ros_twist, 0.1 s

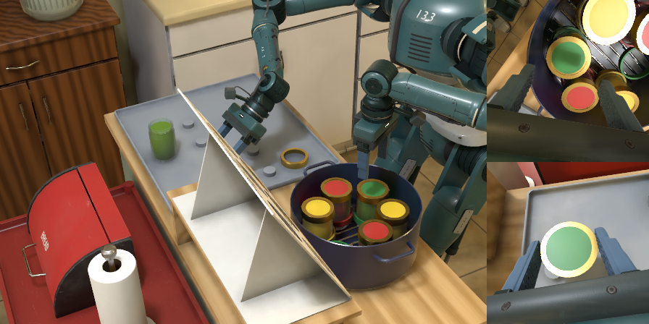R 622 -32 85, 77 9 -64, 13 -99 1, 64. L 384 278 182, 1 0 -100, 86 51 1, 78. Base. Camera 1102 1337 1141, -29 -74 -60, -91 40 -5

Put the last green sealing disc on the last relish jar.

right_twist: {linear: {x: 0.058, y: -0.293, z: 0.115}, angular: {x: 0.04, y: 0.01, z: -0.37}}
right_gripper: {position: 0.058}
left_twist: {linear: {x: 0.000, y: 0.000, z: 0.000}, angular: {x: 0.00, y: 0.00, z: 0.00}}
left_gripper: {position: 0.078}
cmd_vel: {linear: {x: 0.000, y: 0.000}, angular: {z: 0.00}}
